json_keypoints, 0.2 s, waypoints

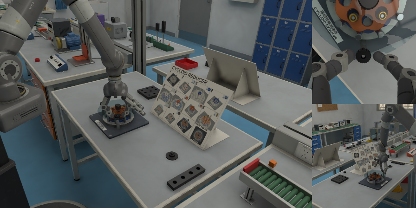R 433 -206 100, 0 0 -100, 59 -81 0, 34, tips 0 -30 176, 30 122 160, 0 28 178, -30 124 157. Base. Camera -371 -853 722, 77 41 -48, 48 -88 2
{"arm": {"points": [433.2, -205.2, 220.1, 417.4, -183.8, 100.0, 449.6, -227.7, 100.2], "thumb": [0.0, -29.8, 175.9], "index": [30.3, 121.9, 159.6], "middle": [0.0, 27.9, 178.2], "ring": [-30.3, 124.5, 157.2]}, "base": [0.0, 0.0, 0.000]}

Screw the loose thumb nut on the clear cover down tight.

{"arm": {"points": [432.5, -205.7, 220.1, 411.9, -194.5, 99.9, 453.9, -217.5, 100.2], "thumb": [0.0, -27.8, 174.9], "index": [30.3, 124.6, 157.4], "middle": [0.0, 23.9, 177.2], "ring": [-30.3, 124.5, 157.6]}, "base": [0.0, 0.0, 0.001]}
